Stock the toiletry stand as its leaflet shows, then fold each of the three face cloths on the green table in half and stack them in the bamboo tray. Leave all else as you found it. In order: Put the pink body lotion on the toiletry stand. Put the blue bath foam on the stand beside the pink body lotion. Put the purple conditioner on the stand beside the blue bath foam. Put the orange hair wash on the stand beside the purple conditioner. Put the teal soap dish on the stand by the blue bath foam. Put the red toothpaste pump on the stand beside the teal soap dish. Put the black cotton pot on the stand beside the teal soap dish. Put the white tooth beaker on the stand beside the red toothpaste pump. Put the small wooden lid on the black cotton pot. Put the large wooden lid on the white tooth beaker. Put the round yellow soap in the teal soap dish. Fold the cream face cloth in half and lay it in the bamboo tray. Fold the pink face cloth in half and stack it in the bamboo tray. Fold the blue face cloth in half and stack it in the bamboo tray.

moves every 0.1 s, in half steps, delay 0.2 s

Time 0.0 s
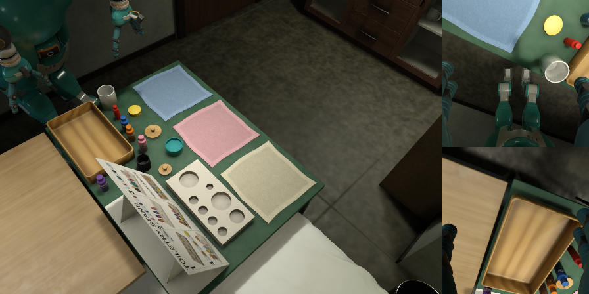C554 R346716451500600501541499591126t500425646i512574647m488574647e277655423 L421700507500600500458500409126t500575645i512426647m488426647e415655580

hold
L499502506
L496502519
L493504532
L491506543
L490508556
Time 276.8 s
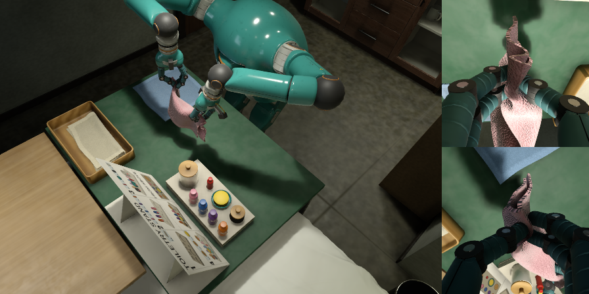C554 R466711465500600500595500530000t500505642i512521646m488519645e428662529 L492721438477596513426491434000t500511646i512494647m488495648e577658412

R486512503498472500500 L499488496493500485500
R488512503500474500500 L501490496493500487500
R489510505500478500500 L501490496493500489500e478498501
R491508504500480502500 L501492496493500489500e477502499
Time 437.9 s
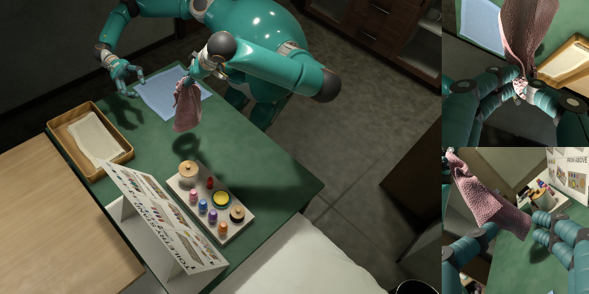C554 R436717465569504428443564449037t500472645i512526646m488527647e411710581 L484677439463583542455523414000t500509646i512497646m488496648e576656413

R504498499510498490500 L502500502498506502500
R506498499513496487500 L502500502498508502500
R506498501515496486500 L504500501498508500500
R506498501519496483500 L506500501496510501500
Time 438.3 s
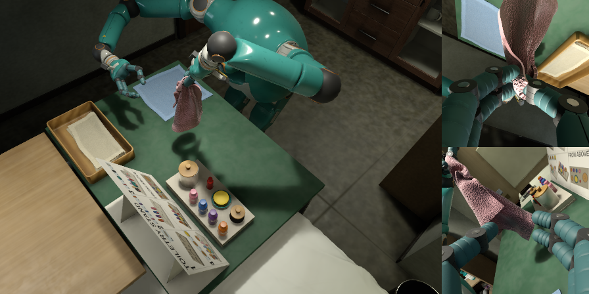C554 R437717465571504429449572453037t500472645i512526646m488527647e410709580 L485677439463583542451521416000t500509646i512497646m488496648e576656413

R508498500520494481500 L506500501497512503500
R510498500522494479500e497488486 L506500501497512503500
R510498500526494478500e497486486 L506500501495512503500m500519490
R510496500528494477500e497484486 L507500503495514503500
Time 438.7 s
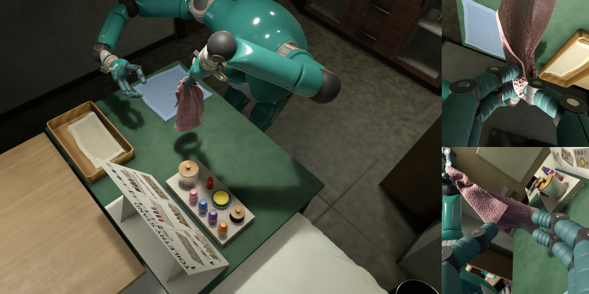C554 R439716465574504433462584462037t500472645i512526646m488527647e410707578 L486677439466584543444518419000t500509646i512497646m488496647e576656413

R512498499527492475500 L507500503495516503500
R512496499529494475500 L507502503495516503500
R512496499530494477500 L507502503497516503500
R514498499530494477500 L509500502497516503500
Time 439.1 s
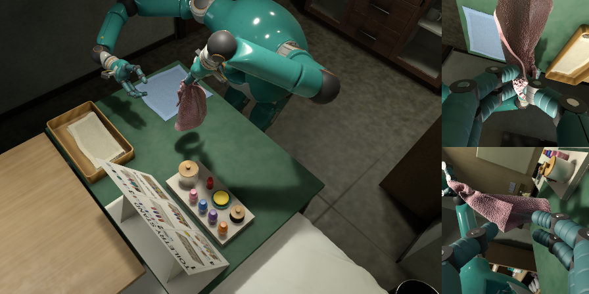C554 R442716465578504437479596480037t500472645i512526646m488527647e409705575 L487677440468584543435513425000t500509646i512497646m488496647e576657413

R514498499532492476500 L506500501495516503500
R514498499532492476500 L506500501495516503500
R512496499530494477500 L507500503495516503500
R512498499530496479500e499484486 L507500503497516503500
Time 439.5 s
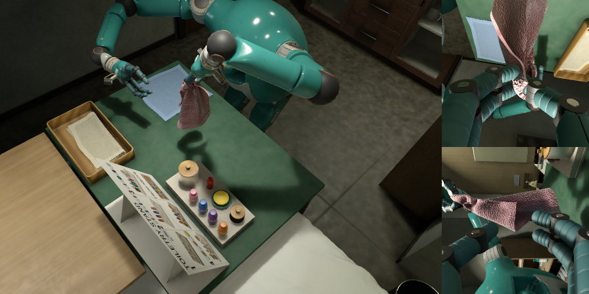C554 R445715465582504442497600502037t500472645i512526646m488527647e409703572 L489678440471585544426510433000t500509646i512496646m488496647e575657412

R514496499531494483500 L507500503497516503500
R514496499529494485500 L506500501497516503500
R512500497527496486500 L506502501497514503500
R512498497527496486500 L506500501497514503500
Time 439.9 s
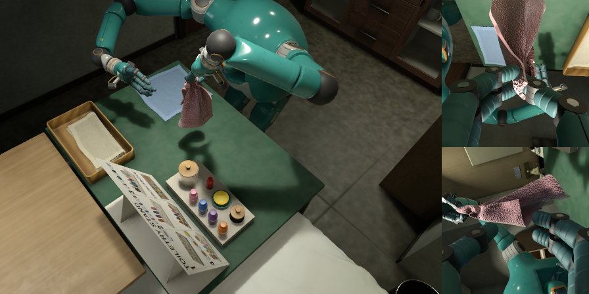C554 R448714465584505447510596525037t500472645i512526646m488527647e409700569 L491678441475586545418506442000t500509646i512496646m488496647e574657412

R514498499530494487500 L506500501497514503500
R516498498530494489500 L506500501496516501500
R518498496532494489500 L507500503496516501500
R518498496534494486500 L507500503498516502500
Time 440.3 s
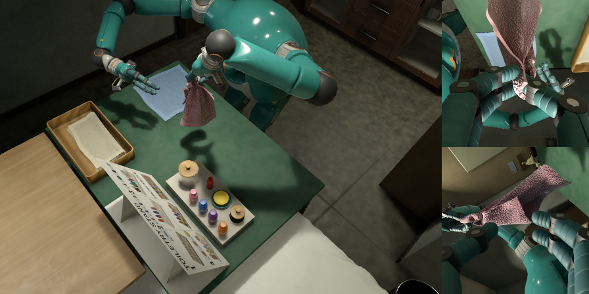C554 R451714464587507451518587545037t500472645i512526646m488527647e409698567 L492678441478586545413503452000t500509646i512496646m488496647e574658412

R520498498536494486500 L507500503498518502500
R520498498536494488500e502478481 L507502503497518503500
R520498496536494488500e503478477 L507502503496518501500e495496503
R520498496536496486500e502484475 L508500500496518501500
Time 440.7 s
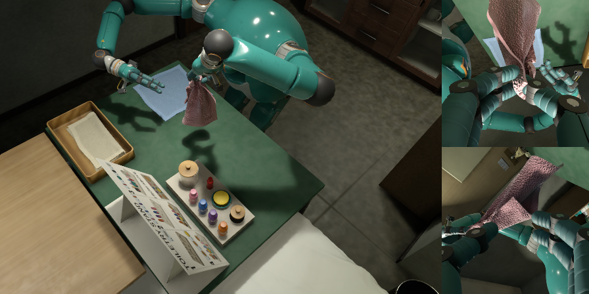C554 R455714464590511457523570567037t500472645i512526646m488527647e409694562 L494678441483587546407501463000t500509646i512496646m488496647e572658412

R521496495536496486500 L507498503497518503500
R521498495536494486500 L507500503498518502500
R521498495534494486500 L507500503498518502500
R520500496534494488500 L506500501496518501500
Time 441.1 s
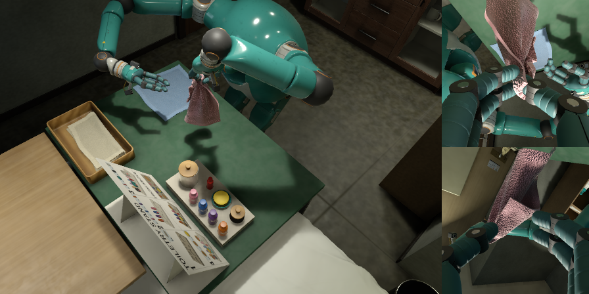C554 R459713463593512464527547584037t500472645i512526646m488527647e410691558 L495678442487588546403499476000t500509646i512496646m488496647e571658412

R520500496532496489500 L507500503496516501500
R518498496528496489500 L507502503498514500500
R518498496526496490500 L504502501498514502500
R514500497524496490500 L504500501498512502500
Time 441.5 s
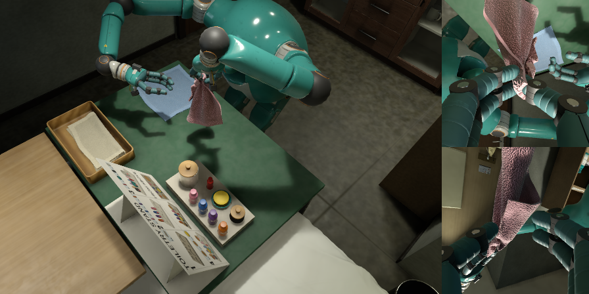C554 R464713462595511470527523593037t500472645i512526646m488527647e411690553 L497678442492589546401498488000t500509646i512496646m488496647e570658412

R512500497523496491500 L504500501498512500500
R512500497519498492500 L504500501498510500500
R510500498513498495500 L502500502498506500500
R506500501509498496500 L502500502500504500500
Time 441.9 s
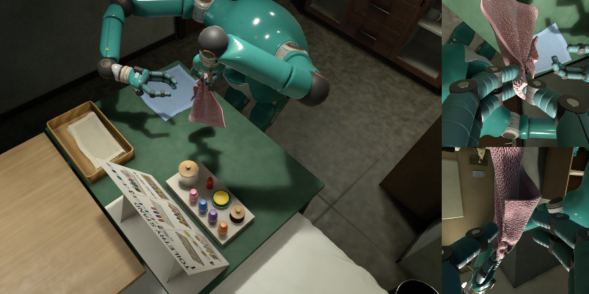C554 R466713462596509474525505597037t500472645i512526646m488527647e411690550 L498678442495589545400496497000t500509646i512496646m488496647e569658412

R504500501505500497500 L500500500500504500500
R502500500 L500500500
hold
hold
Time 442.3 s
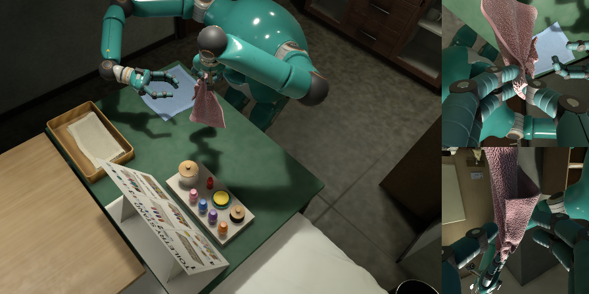C554 R467713462596509475525500597037t500472645i512526646m488527647e411690549 L498678442496589545400496499000t500509646i512496646m488496647e568658412

R500500500
hold
hold
hold
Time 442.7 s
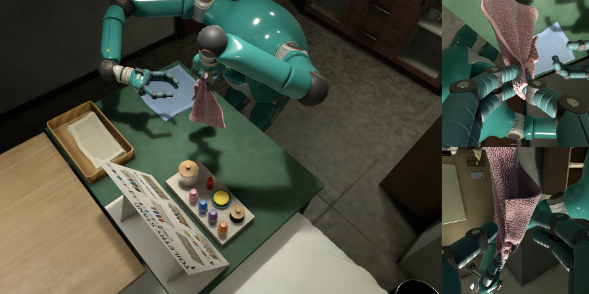C554 R467713461596509475525500597037t500472645i512526646m488527647e411690549 L498678442496589545400496499000t500509646i512496646m488496647e568658412

hold
hold
hold
hold
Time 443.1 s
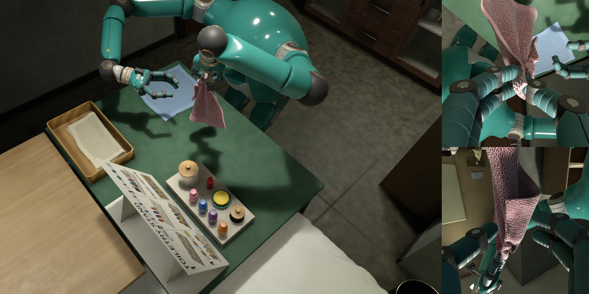C554 R467713461596509475525500597037t500472645i512526646m488527647e411690549 L498678442496589545400496499000t500509646i512496646m488496647e568658412

hold
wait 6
R501500496502496500500t500505500i500496500m500494499e505492485
R502498491504490499500e508494473
R505498485506488499500i500496500
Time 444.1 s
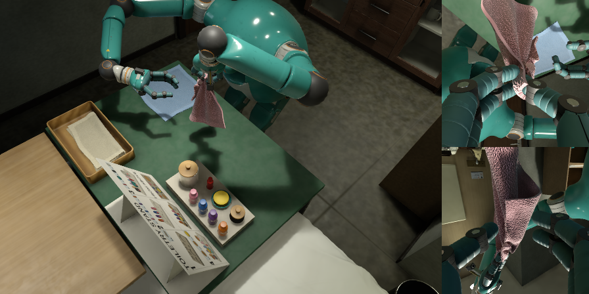C554 R467713461597509476524500597035t500473645i512525646m488526647e412689548 L498678442496589545400496499000t500509646i512496646m488496647e568658412

R504498483508488498500t500504499i500497499m500496499
R504498483508486498500t500501500i500499500m500499500
R504498483506486499500t500506498i500496499m500496499
R506498482506486499500t500499501i500501501m500501501
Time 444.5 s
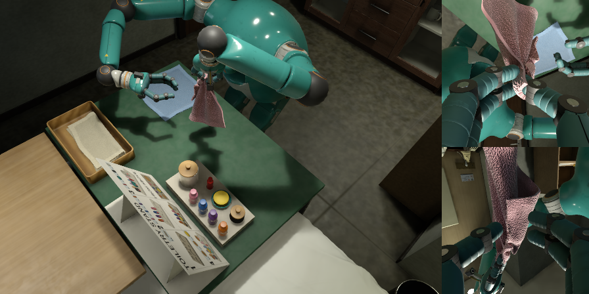C554 R468713458599508486515495599025t500478645i512521646m488520646e414690539 L498678442496589545400496499000t500509646i512496646m488496647e568658412

R504498483506486499500t500499501i500500501
R504498483506486499500
R504498483506486499500
R507498484508486498500
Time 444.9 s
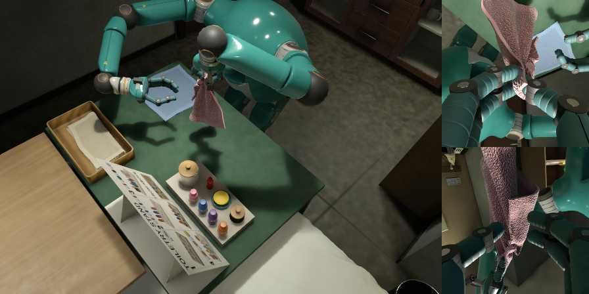C554 R469712455600508497504490599025t500478646i512521647m488521647e419692530 L498678442496589545400496499000t500509646i512496646m488496647e568658412

R507498484508486498500
R506498482505486497500
R507498484505486497500
R514500489506486499500
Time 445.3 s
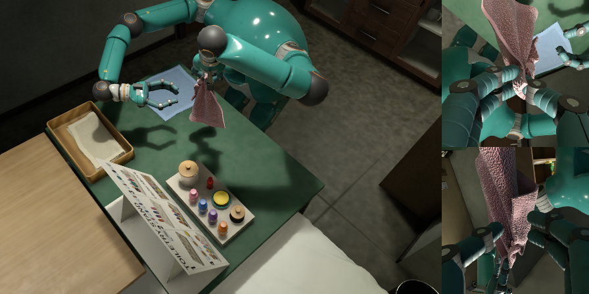C554 R470712451600506508493485599025t500478646i512521647m488521647e425694520 L498678442496589545400496499000t500509646i512496646m488496647e568658412

R523498495506486501500
R535498500506486501500
R540498505504486501500
R543498509502490500500
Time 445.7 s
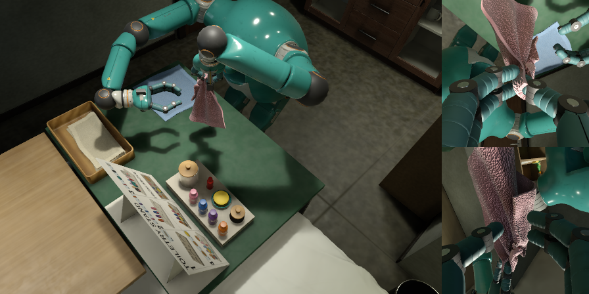C554 R475711450598505518483481597025t500478646i512521647m488521647e431695512 L498678442496589545400496499000t500509646i512496646m488496647e568658412

R542498515502494500500
R539500520502496500500e490480510
R535500521500496500500e491482512
R531500518
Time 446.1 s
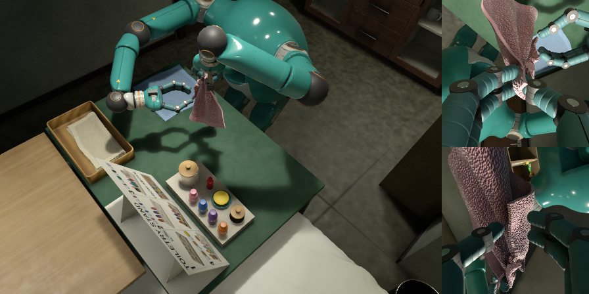C554 R484711453597505524477479595025t500478646i512521647m488521647e431693513 L498678442496589545400496499000t500509646i512496646m488496647e568658412

R522500514
R510500508
hold
hold
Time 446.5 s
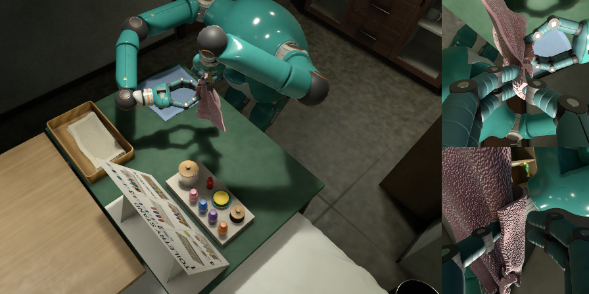C554 R489711456597505525476480595025t500478646i512521647m488521647e429692515 L498678442496589545400496499000t500509646i512496646m488496647e568658412

hold
hold
hold
hold
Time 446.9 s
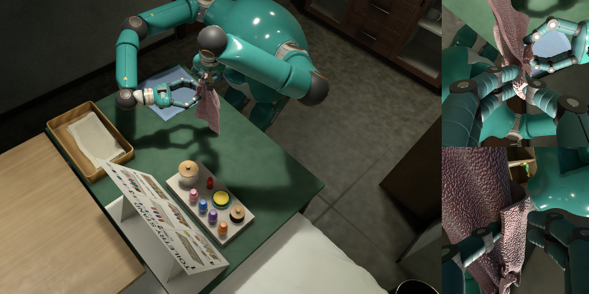C554 R489711456597505525476480595025t500478646i512521647m488521647e429692515 L498678442496589545400496499000t500509646i512496646m488496647e568658412

hold
hold
hold
hold
